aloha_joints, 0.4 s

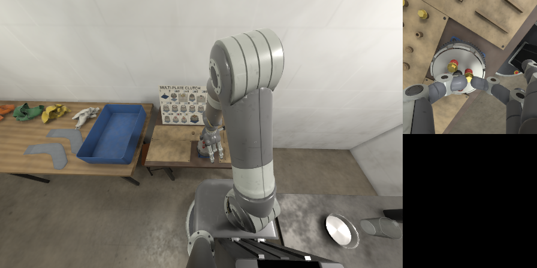R joints -31 25 -14 134 9 26 151, 419 118 113, 0 0 -100, -90 -45 -1, 5, tips 0 -17 159, 30 100 174, 0 11 160, -30 101 174. Torso joints 844. Camera 10 159 874, 55 1 -84, 3 -100 0
[-0.541, 0.432, -0.241, 2.343, 0.159, 0.445, 2.635, 0.03, 0.000, -0.017, 0.159, 0.030, 0.100, 0.174, 0.000, 0.011, 0.160, -0.030, 0.101, 0.174, 0.844]

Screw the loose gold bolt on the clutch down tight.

[-0.420, 0.416, -0.111, 2.342, 0.004, 0.444, 2.228, 0.09, 0.000, -0.021, 0.159, 0.030, 0.111, 0.168, 0.000, 0.017, 0.160, -0.030, 0.111, 0.168, 0.844]
